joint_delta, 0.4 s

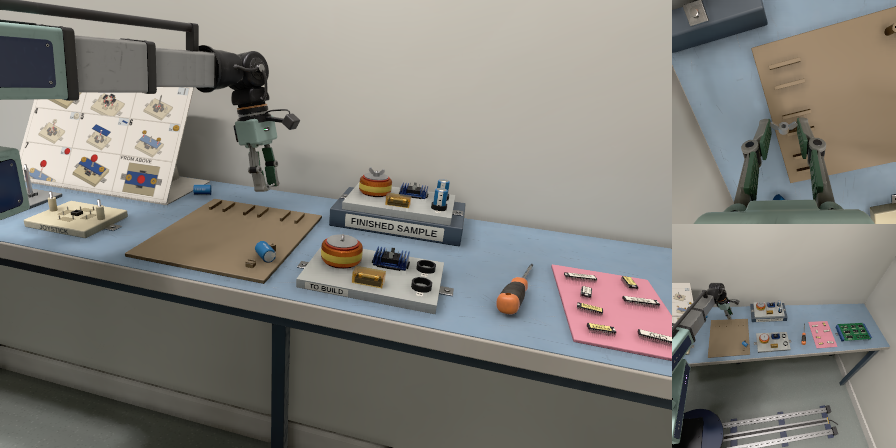R joints -69 86 109 109 -13 -85 -98, 341 621 73, 22 -5 -97, -21 -98 0, 33. Torso joints 700. Base. Camera 734 -294 388, -23 90 -38, 96 27 6

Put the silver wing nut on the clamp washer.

R537479474474285557508467
